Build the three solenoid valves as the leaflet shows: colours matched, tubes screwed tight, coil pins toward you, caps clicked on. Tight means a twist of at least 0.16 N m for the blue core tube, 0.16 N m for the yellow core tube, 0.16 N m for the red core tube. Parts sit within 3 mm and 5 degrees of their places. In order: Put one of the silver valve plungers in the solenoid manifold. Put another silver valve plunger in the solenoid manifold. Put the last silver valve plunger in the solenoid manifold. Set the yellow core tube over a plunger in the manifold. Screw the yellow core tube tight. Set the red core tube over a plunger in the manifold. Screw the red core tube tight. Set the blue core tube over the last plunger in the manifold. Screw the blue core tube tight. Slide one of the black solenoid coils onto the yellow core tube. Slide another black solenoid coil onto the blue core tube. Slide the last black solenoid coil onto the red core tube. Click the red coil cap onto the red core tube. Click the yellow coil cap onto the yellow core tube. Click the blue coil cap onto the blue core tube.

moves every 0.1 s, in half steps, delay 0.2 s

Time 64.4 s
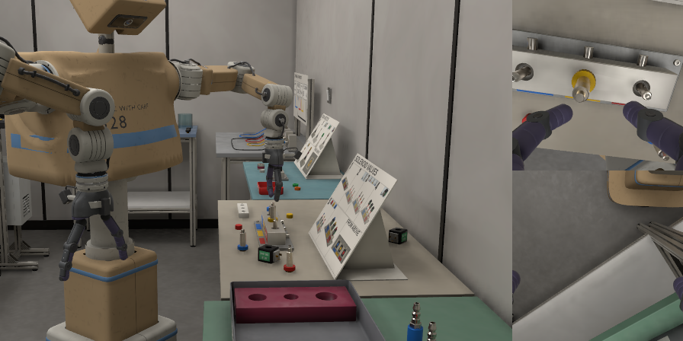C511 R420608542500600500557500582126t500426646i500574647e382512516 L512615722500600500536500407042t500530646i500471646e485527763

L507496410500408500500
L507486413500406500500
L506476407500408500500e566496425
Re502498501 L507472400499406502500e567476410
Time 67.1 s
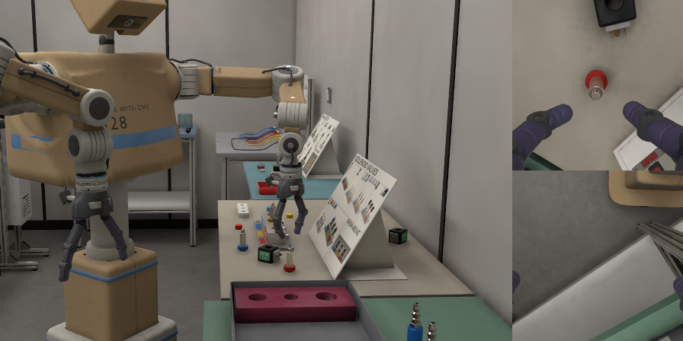C511 R420608542500600500557500582126t500426646i500574647e382512516 L521623651500600500568500573042t500530646i500471646e518528698

L498526499i500504500
L498530499t500494499i500510498
L498532499t500499500i500501500
L497532500t500493498i500509497
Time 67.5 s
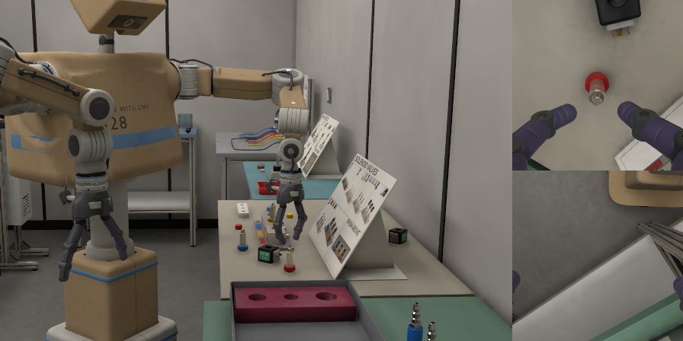C511 R420608542500600500557500582126t500426646i500574647e382512516 L521628650500600500568500573031t500524646i500476646e518531696

L499534502t500502500i500497501
L497538503t500503501
L499536502
L499528502
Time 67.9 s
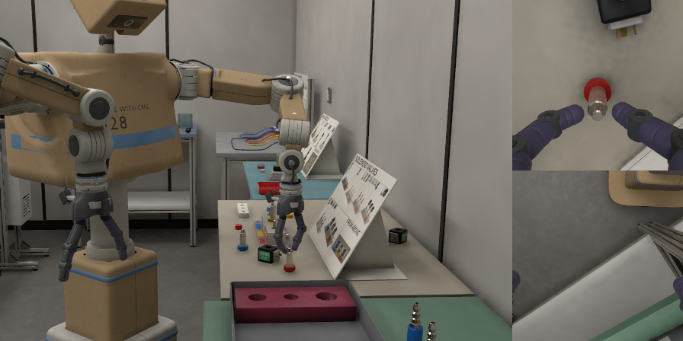C511 R420608542500600500557500582126t500426646i500574647e382512516 L521636650500600500568500573028t500523645i500478646e518536695

hold
L497502503
hold
L499498502
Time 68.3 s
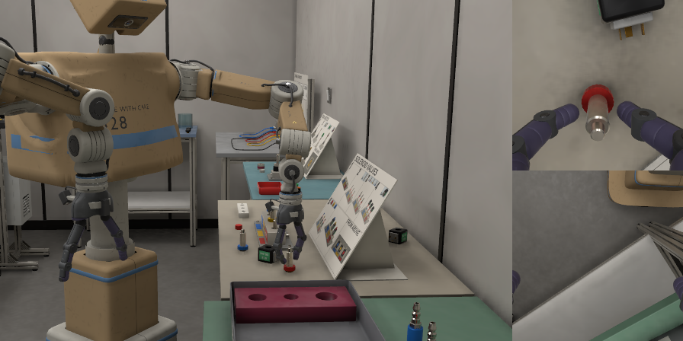C511 R420608542500600500557500582126t500426646i500574647e382512516 L521640650500600500568500573032t500525646i500476646e517539694

hold
Lt500494500i500504500
hold
L499498502t500494500i500505500
Lt500494500i500505500
Lt500495500i500504500
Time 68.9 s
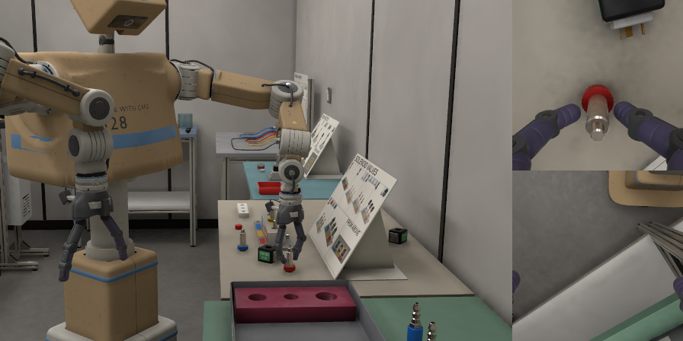C511 R420608542500600500557500582126t500426646i500574647e382512516 L521640650500600500568500573023t500520646i500479646e517539694

Lt500494500i500505500
Lt500499500i500505500
Lt500496498i500506498
L497494500t500488494i500517492
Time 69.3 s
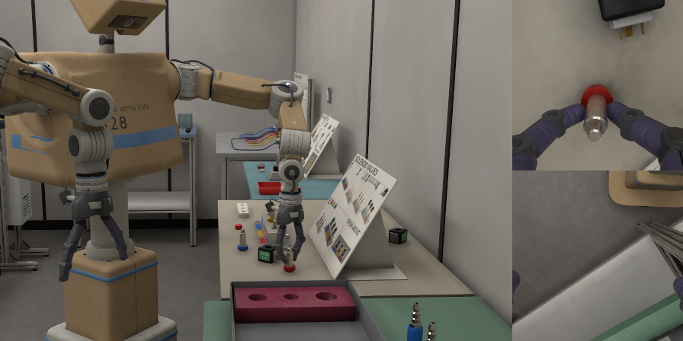C511 R420608542500600500557500582126t500426646i500574647e382512516 L521640650500600500568500573015t500514647i500483647e517539694

L497480500t500479490i500526486
L499462502500498500500t500478489i500529484e503472503
L500442503500486500500
L497428503500470500500
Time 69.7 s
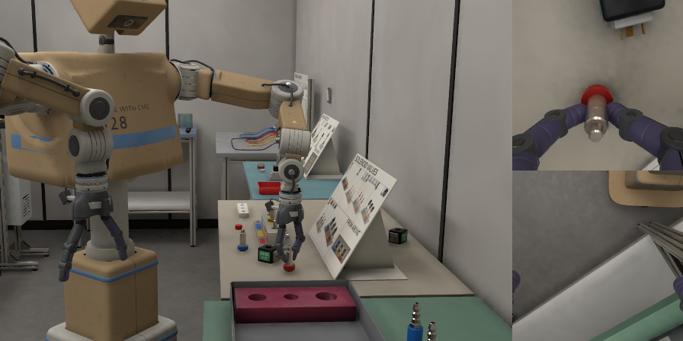C511 R420608542500600500557500582126t500426646i500574647e382512516 L521638650500600500568500573011t500513646i500486646e518536695

L495414503502452501500
Re504500501 L495410506502444501500e502448513
L495416506500448500500e501438508
L493428508500458500500e498436506
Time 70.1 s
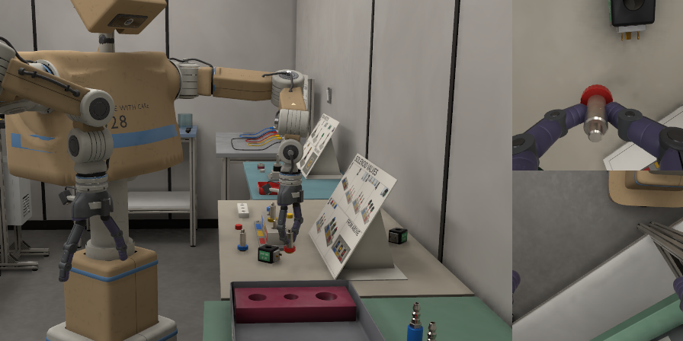C511 R420608542500600500557500582126t500426646i500574647e382512516 L521622650500600500547500588011t500513646i500486646e518527698

L493444505500476503500e496452502
L496456505e496464499
L497476503e497480495
L497490503
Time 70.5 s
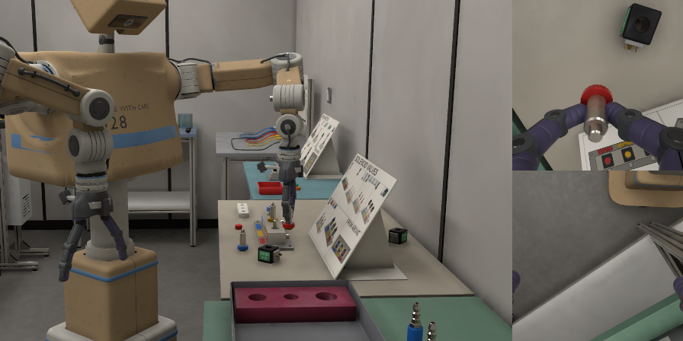C511 R420608542500600500557500582126t500426646i500574647e382512516 L520609651500600499524501597011t500513646i500486646e518516700

hold
hold
hold
B498503499
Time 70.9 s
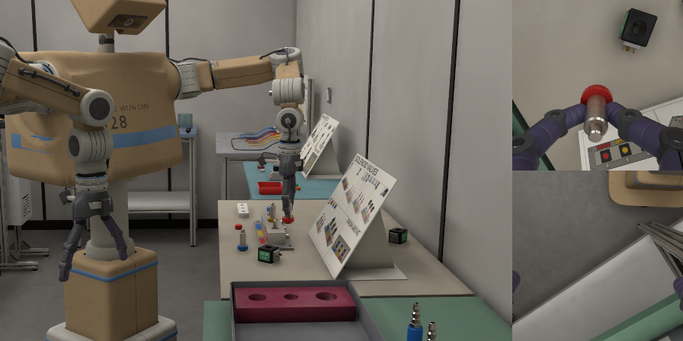C511 R420608542500600500557500582126t500426646i500574647e382512516 L519607651500600500524500597011t500513646i500486646e518515700

B493509497
B488516494
B484523492
B480529490
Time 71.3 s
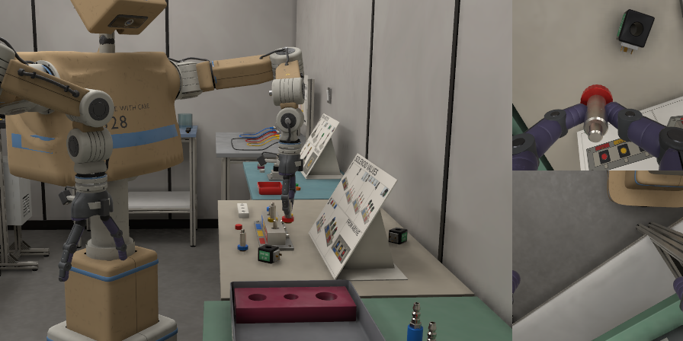C511 R419609545500600500558500582126t500426646i500574647e381512520 L519607654500600500525500597011t500513646i500486646e518515704

B475535488
B471540487
B469544486
B466548484
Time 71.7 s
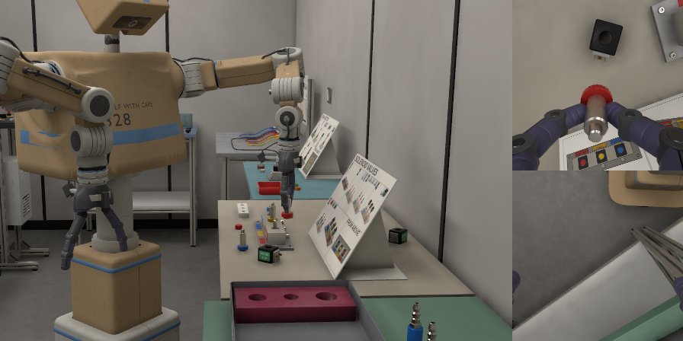C511 R416608562500600500560500580126t500426646i500574647e376512538 L519607668500600500528500596011t500513646i500486646e520515717

B465549483
B463552482
B463553482
B463552483
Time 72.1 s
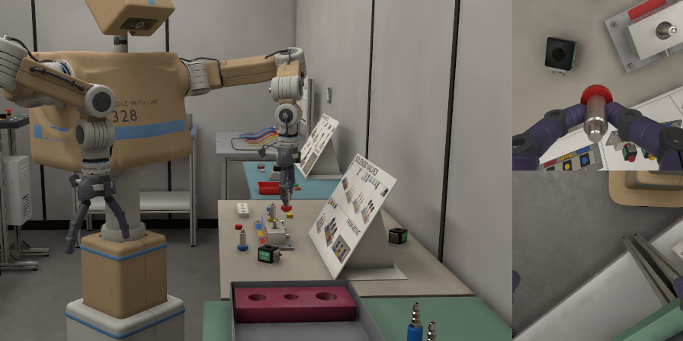C511 R411608587500600500564500577126t500426646i500574647e371512565 L520607687500600500533500594011t500513646i500486646e523515736

B464551483
B465549484
B468545485
B470542486
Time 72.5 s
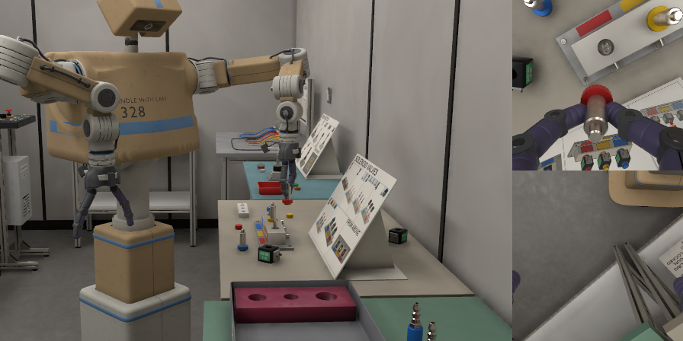C511 R408608613500600500568500574126t500426646i500574647e367512592 L522607708499600500538501593011t500513646i500486646e527515756

B473538487
B477532489
B482526491
B486520493
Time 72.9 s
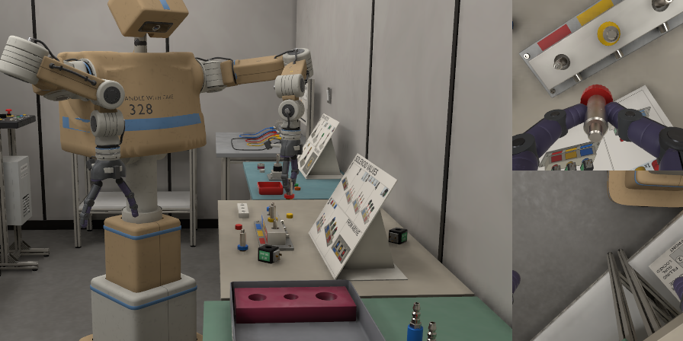C511 R407608633500600500570500571126t500426646i500574647e365512613 L524607723499600500541501591011t500513646i500486646e531515771

B491512496
hold
hold
hold
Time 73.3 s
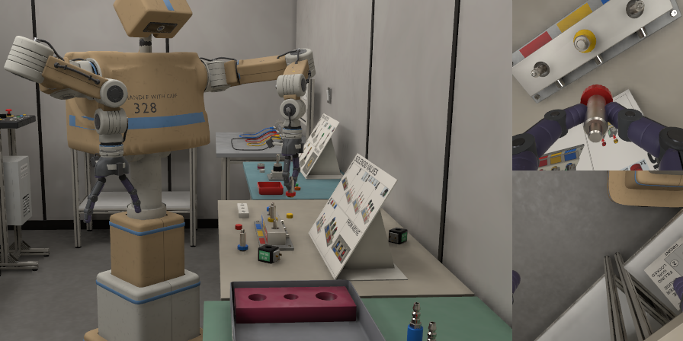C511 R406608640500600500571500570126t500426646i500574647e364512621 L525607728499600500542501591011t500513646i500486646e532515776

hold
hold
L489494491500480500500
L478492473500458500500e490496465
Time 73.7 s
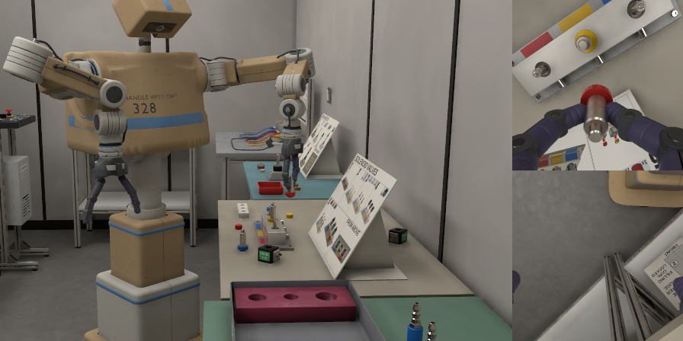C511 R406608639500600500571500570126t500426646i500574647e364512621 L525607728500600500542500591011t500513646i500486646e532515776

L466494457500438500500e484490449
L459496446500424500500e480498440
L456502443500418500500e477512435
L458512448500418500500e474516435
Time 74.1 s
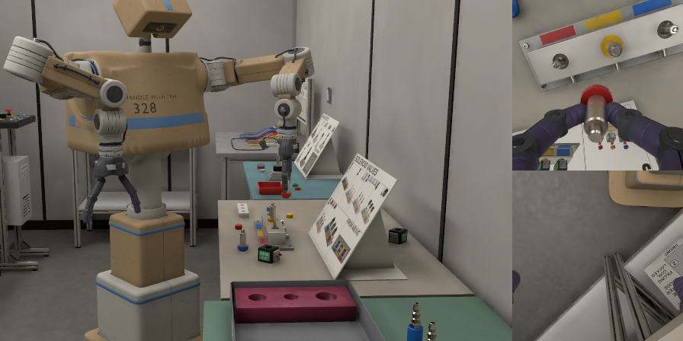C511 R406608639500600500571500570126t500426646i500574647e364512621 L519607719500600500503500600011t500513646i500486646e529514767

L469526462498432499500e477514448
L480536477498446499500e485522466
L491536492497470500500e493528483
L496530499499488502500e495524488
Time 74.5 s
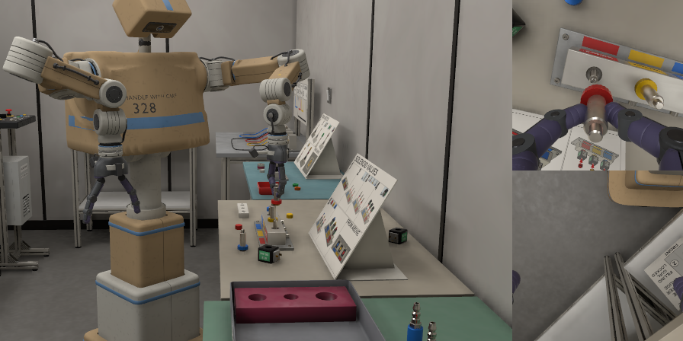C511 R406609639500600500571500570126t500426646i500574647e364512621 L512612710500600500455500589011t500513645i500486646e525518756

L499518502
hold
hold
hold
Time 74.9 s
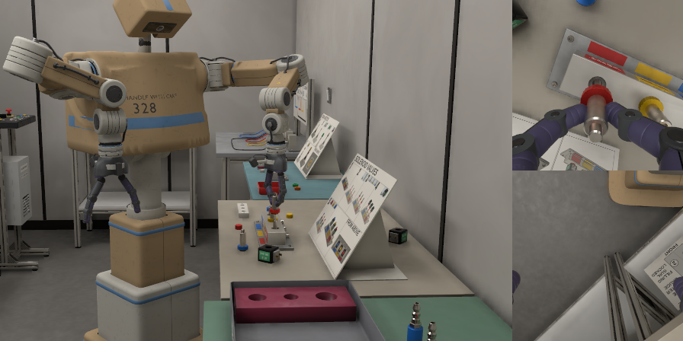C511 R406608639500600500571500570126t500426646i500574647e364512621 L512617710499600500450500587011t500513645i500486646e525521755

hold
hold
L502496504
hold
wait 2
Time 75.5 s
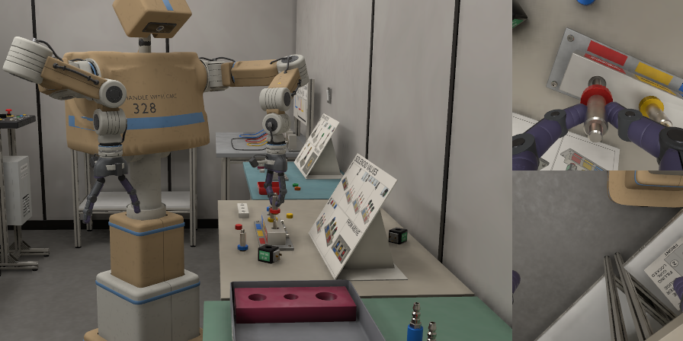C511 R406608639500600500571500570126t500426646i500574647e364512621 L512616710500600500450500587011t500513645i500486646e525521756

L499500504500488497500
L499504504500478497500
L499508504498472499500
L499510504498474499500
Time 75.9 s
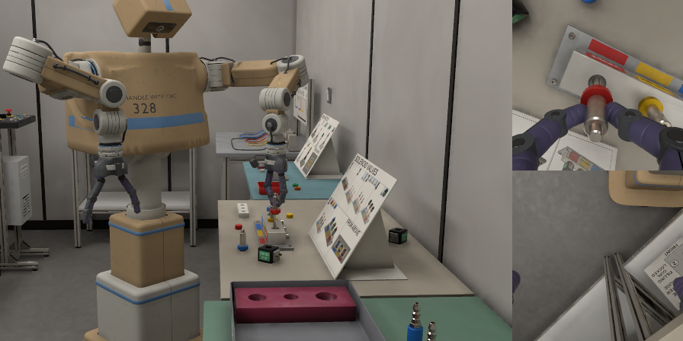C511 R406608639500600500571500570126t500426646i500574647e364512621 L512617710501600500444500583011t500513645i500486646e525522755

L499516504498484499500
L499522502
L499526502
L500530503500500500500
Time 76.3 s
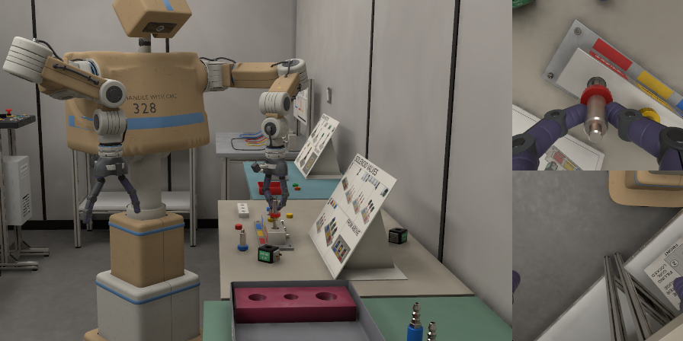C511 R406608639500600500571500570126t500426646i500574647e364512621 L512621710501600499434501575011t500513645i500486646e525525755

L500528503
L499526504
L499514504
hold
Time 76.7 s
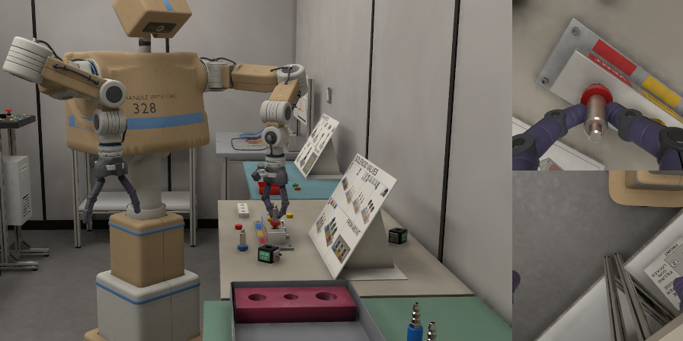C511 R406608639500600500571500570126t500426646i500574647e364512621 L513627710501600500434501575011t500513645i500486646e525529754

hold
L499500504500548500500t500472484i500540474
L500500503500596500500t500470482i500542471e495482488
L500500503500620500500i500543470
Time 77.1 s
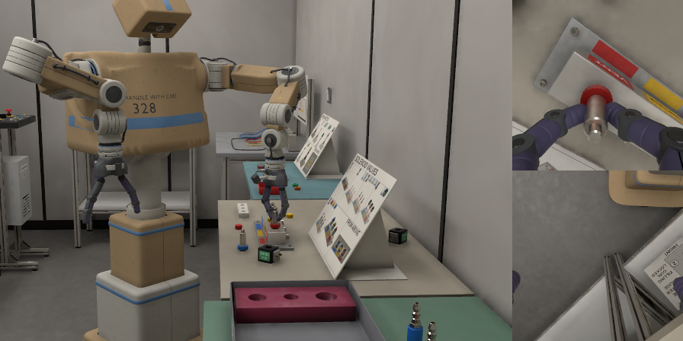C511 R406608639500600500571500570126t500426646i500574647e364512621 L512628710501600499442501582010t500512645i500485646e525529754

L500498503500620500500t500470481
L497498503500622500500e491476486
L497498503500620500500e495484490
L497498503500620500500t500470482
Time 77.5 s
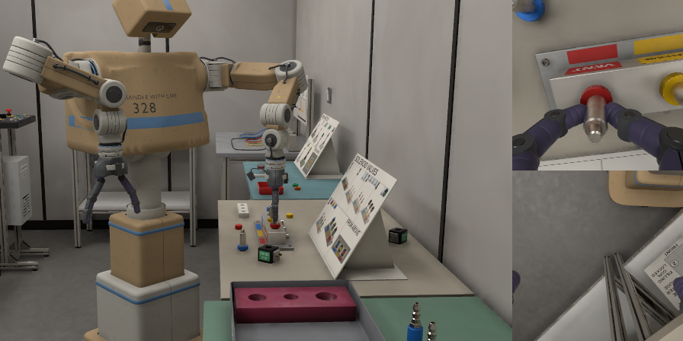C511 R406608639500600500571500570126t500426646i500574647e364512621 L513628710500600499525501597010t500512645i500486645e524524753

L497498503500622500500e497506497
L496498502500620500500
L496498502500620500500e497502495
L496498502500618500500e498506496
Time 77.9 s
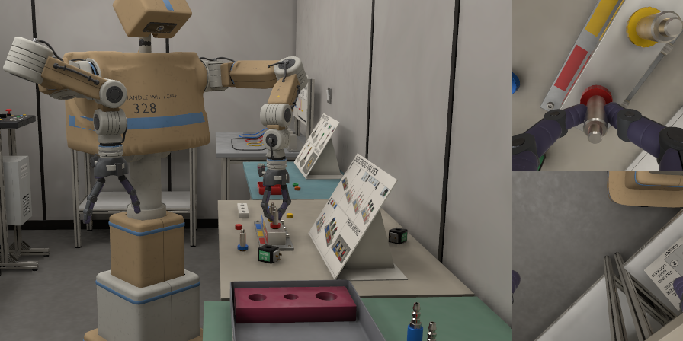C511 R406609639500600500571500570126t500426646i500574647e364512621 L513628710499600499590501543010t500512645i500486645e523523752

L496498505500622500500
L496498505500620500500e497502495
L496498505500620500500e498506496
L495500506500620500500
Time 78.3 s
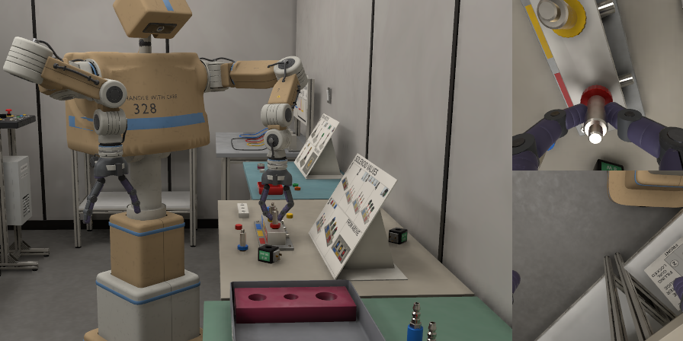C511 R406608639500600500571500570126t500426646i500574647e364512621 L513628710499600499592501460010t500512645i500486645e523523752

L495500506500622500500e494504492
L495498506501622498500e495508493
L496498507501622498500e497506495
L496498507500622500500e497508497
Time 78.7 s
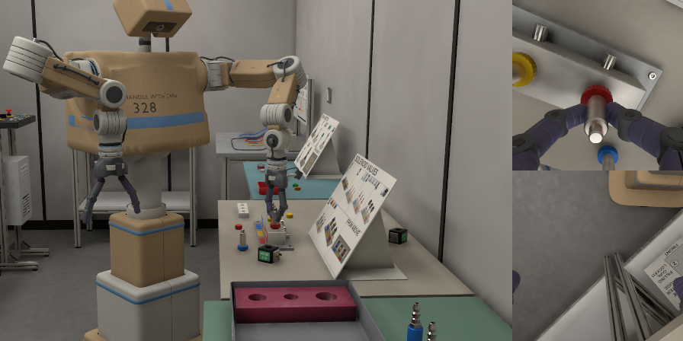C511 R406609639500600500571500570126t500426646i500574647e364512621 L513628710499600501529501404010t500513645i500486645e522523751

L496500507500620500500e498500496
L498498506500622500500e498502496
L499498507500620500500e497504497
L499500507500620500500e497504497
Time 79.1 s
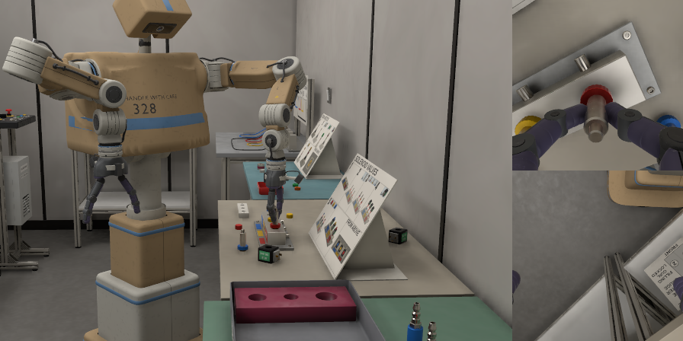C511 R406608639500600500571500570126t500426646i500574647e364511621 L512628710500600501445501416010t500512645i500486645e522523750

L499498507501618498500e497508497
L499498507501618498500
L500500506500612500500
L500498506500572500500
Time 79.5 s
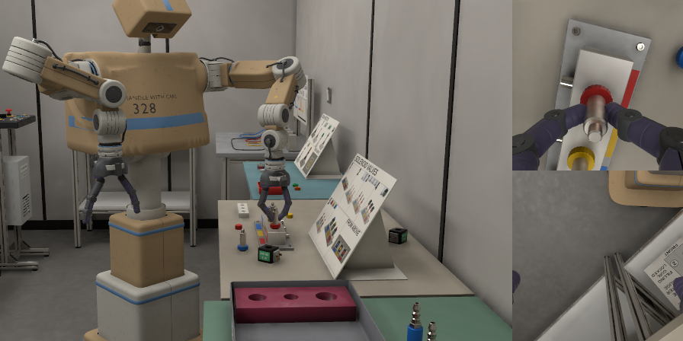C511 R406608639500600500571500570126t500426646i500574647e364512621 L512628710501600500401501487010t500512645i500486645e522523750

L500498506500528500500
hold
hold
L500500506500494500500t500476488i500534480
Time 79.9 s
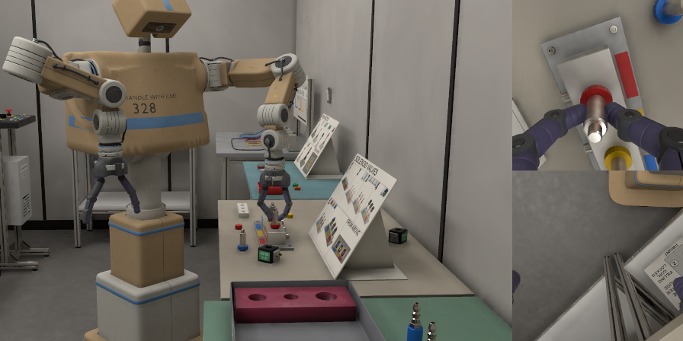C511 R406608639500600500571500570126t500426646i500574647e364512621 L512628710501600500402501520010t500512645i500486645e521521750

L500502506500482500500t500492497i500513495
L500500506502448501500t500501500i500499500
L500498506500412503500t500503500i500497500
L500500506499390502500t500505500i500496500
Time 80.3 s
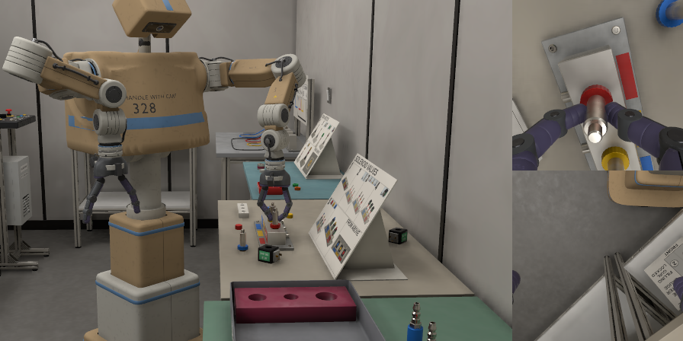C511 R406608639500600500571500570126t500426646i500574647e364512621 L512628710501600500400501504012t500513646i500484646e522522750

L500498503497378500500
L500498503500378500500i500499500
L499498502500378500500t500502500i500499500
L499498502500380500500t500503500
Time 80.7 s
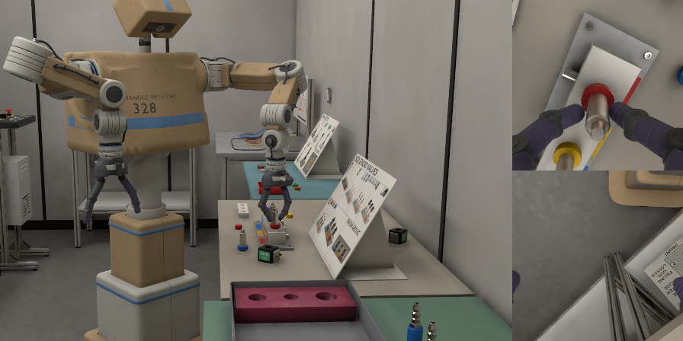C511 R406608639500600500571500570126t500426646i500574647e364512621 L512629710500600500430500429021t500518646i500481646e524527753

L499498502500378500500i500499500
L500498503500378500500
L500498503500378500500i500499501
L499496504500382500500
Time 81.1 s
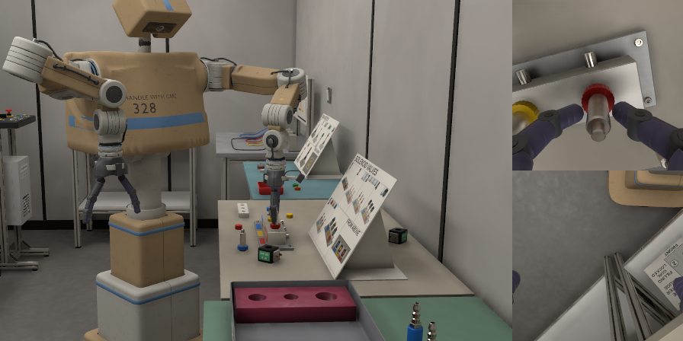C511 R406608639500600500571500570126t500426646i500574647e364512621 L512629710500600500510500400024t500521646i500480646e525533755

L497498503500380500500e499514502
L499498502500380500500e497504495
L499498502500378500500
L499496502500380500500e498500499
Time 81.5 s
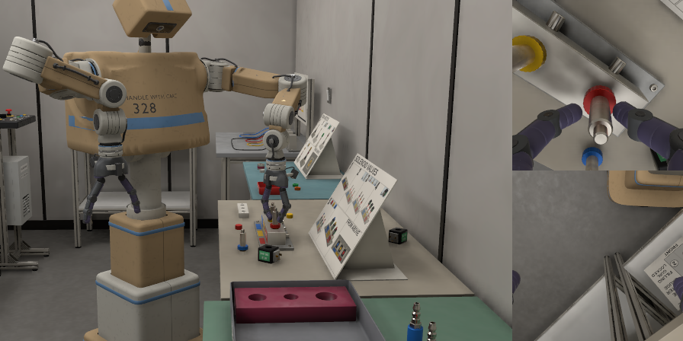C511 R406608639500600500571500570126t500426646i500574647e364512621 L512629710500600500582500443025t500521646i500479647e525536757

L499498504500380500500
L500498503500380500500e497496492
L500498503500380500500
L500496503500380500500e498492496
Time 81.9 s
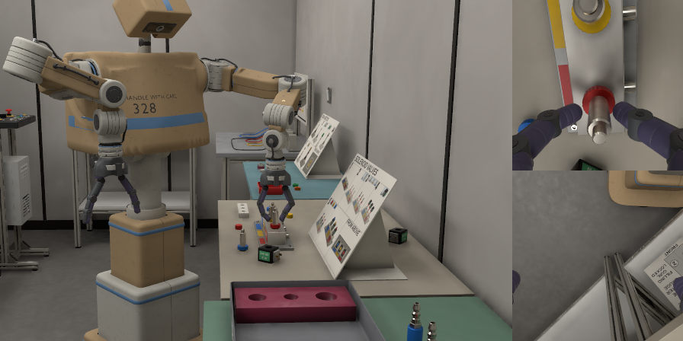C511 R406608639500600500571500570126t500426646i500574647e364512621 L512629710500600500597500526025t500521646i500479647e525536757

L499498504500378500500
L497498503500378500500e498496499
L497498503499380502500
L500496503499378502500e500496497
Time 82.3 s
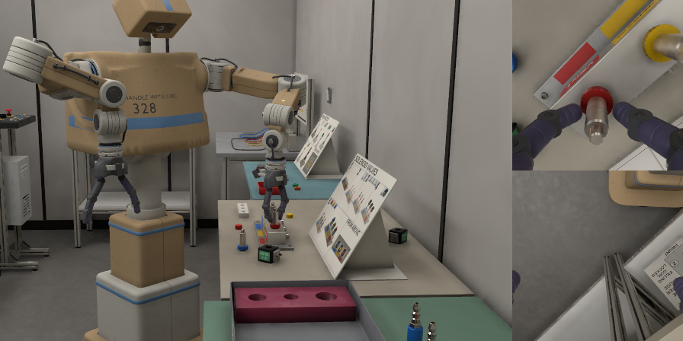C511 R406608639500600500571500570126t500426646i500574647e364512621 L512629710500600500543500590025t500521646i500479647e525536756

L500498503500378500500
L500498503500380500500e498498499
L497498503500386500500
L500496503500428500500e498500499
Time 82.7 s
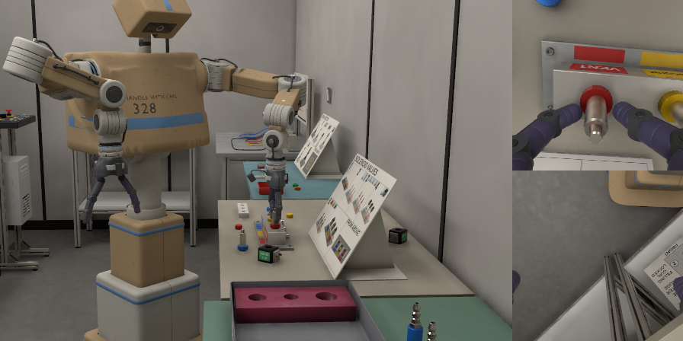C511 R406608639500600500571500570126t500426646i500574647e364512621 L512629710500600500459500591025t500521646i500479647e525536756

L499498504500470500500
hold
hold
L499494502t500496501i500506500
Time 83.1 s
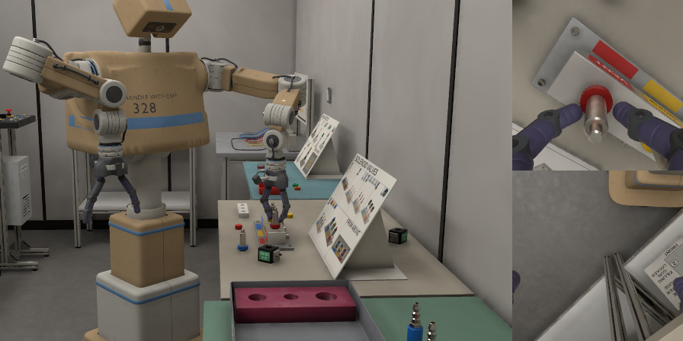C511 R406608639500600500571500570126t500426646i500574647e364512621 L512629710500600500432500573025t500521646i500479647e525536756

L497492500
Lt500495500i500506500
L499496502t500494500i500501500
Lt500494499
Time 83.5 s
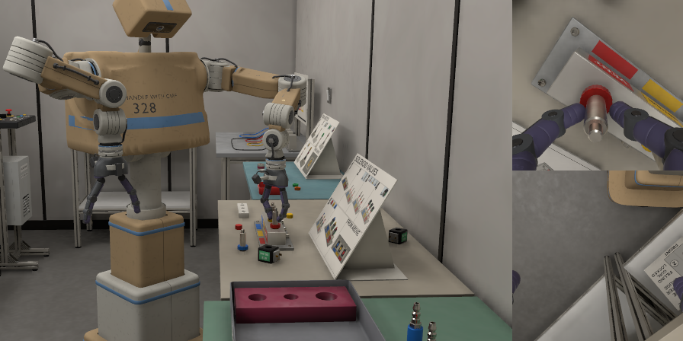C511 R406608639500600500571500570126t500426646i500574647e364512621 L512628710500600500432500573017t500517646i500483647e525536756

Lt500497500
Lt500489495i500521491
L500498503500506500500t500477488i500538479
L500498503500546500500t500469480i500547467
L499496502500590500500i500545468
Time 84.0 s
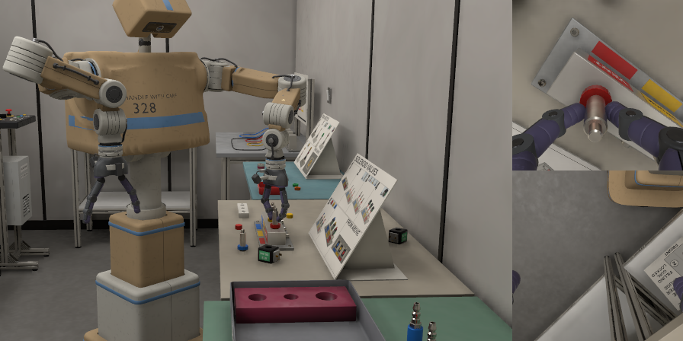C511 R406608639500600500571500570126t500426646i500574647e364512621 L512628710500600500432500574012t500513646i500485647e525536756

L499496502500616500500t500469480i500545468e496478489
L499496502497618500500
L499496502499620502500
L499496502500618500500e495478488
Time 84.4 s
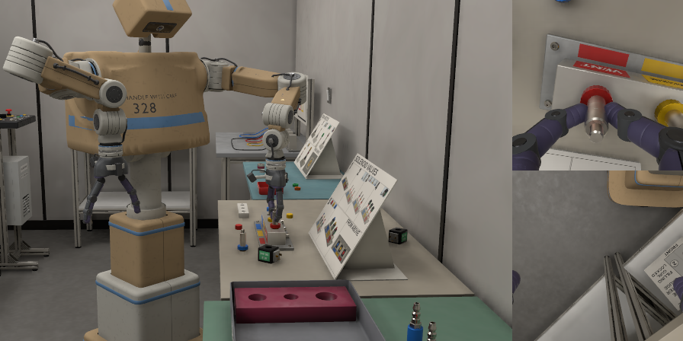C511 R406608639500600500571500570126t500426646i500574647e364512621 L512628710500600500489500599010t500512645i500486646e525533755

L497496500500620500500
L497496500500620500500
L497496500500620500500e490476484
L496496502498620499500
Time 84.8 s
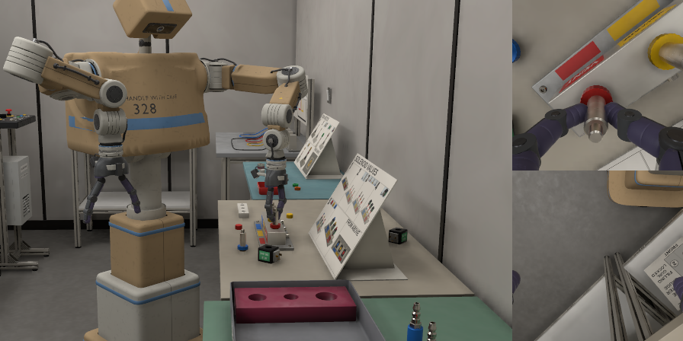C511 R406608639500600500571500570126t500426646i500574647e364512621 L513628710500600500568500574010t500512645i500486646e524528754

L494496500498618499500
L494496500500618500500
L496496502500620500500
L496496502500620500500e498498496
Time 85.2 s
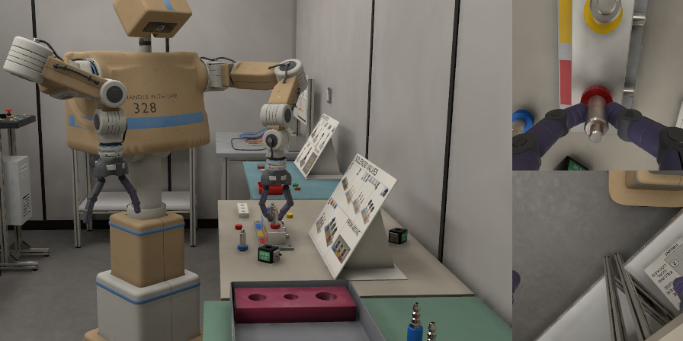C511 R406608639500600500571500570126t500426646i500574647e364512621 L513628710500600500600500497010t500513645i500486646e523523751

L495496503500620500500e500510500
L495496503500620500500
L495496503500618500500e500502497
L495496503500618500500
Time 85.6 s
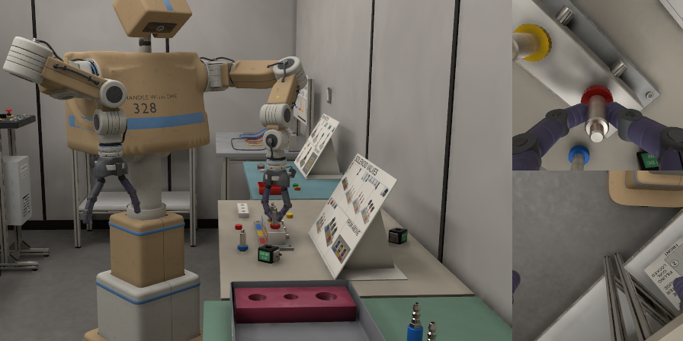C511 R406608639500600500571500570126t500426646i500574647e364512621 L513628710500600500562500422010t500513645i500486646e523523751

L495496503500618500500e501504498
L495496503498618499500
L496496505500620500500e501502498
L496496505500622500500e498506499
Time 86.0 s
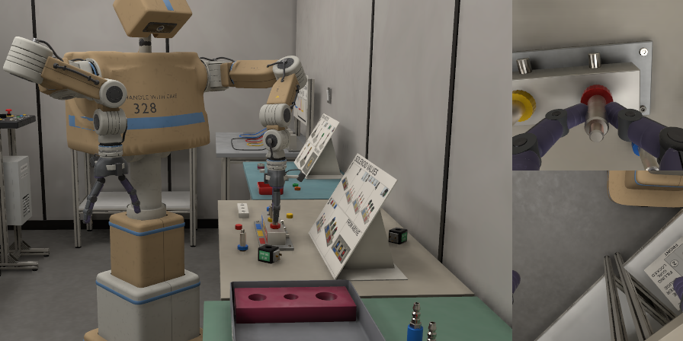C511 R406608639500600500571500570126t500426646i500574647e364512621 L513628710500600500483500401010t500513645i500486646e522523751

L496496505500620500500e500506500
L496496505500620500500e503502500
L498496506500618500500
L498496506500612500500
